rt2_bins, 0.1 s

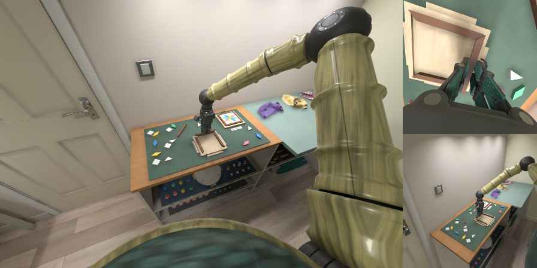R 770 -134 72, 0 1 -100, 98 20 0, 13. Base. Camera 133 -13 642, 73 -10 -68, -14 -99 0

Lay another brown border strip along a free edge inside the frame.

0 128 128 126 128 128 129 234 128 128 128
